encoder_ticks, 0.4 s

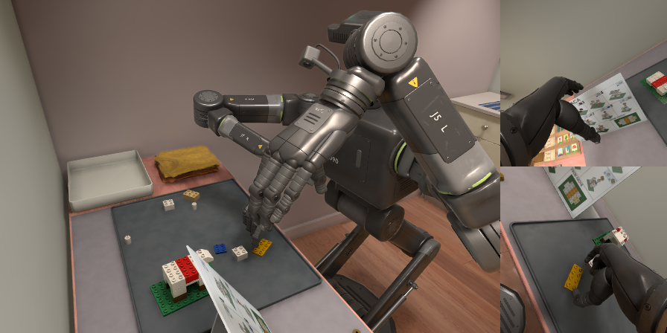R joints 101 30 -106 137 43 -74 89, 360 -18 46, 0 0 -100, 88 47 0, 42, tips 16 7 118, 15 86 119, 6 43 74, -10 40 66, -21 39 59. L joints 111 42 -51 90 71 -111 38, 524 258 397, 0 0 -100, -100 0 0, 96, tips 15 12 123, 21 -106 124, 4 -106 125, -13 -107 122, -28 -104 102. Torso joints 205. Base. Camera 782 545 656, -48 -73 -48, -84 54 2
3193,2386,837,3602,2533,1204,3064,42,16,7,118,15,86,119,6,43,74,-10,40,66,-21,39,59,3308,2529,1468,3068,2857,784,2477,96,15,12,123,21,-106,124,4,-106,125,-13,-107,122,-28,-104,102,205,0,0,2048

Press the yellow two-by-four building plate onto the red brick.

3166,2383,821,3593,2496,1204,3072,42,15,7,118,15,86,119,6,44,75,-10,40,66,-21,39,60,3308,2529,1468,3067,2857,784,2476,96,15,12,123,21,-106,124,4,-106,125,-13,-107,122,-28,-104,102,204,0,0,2048
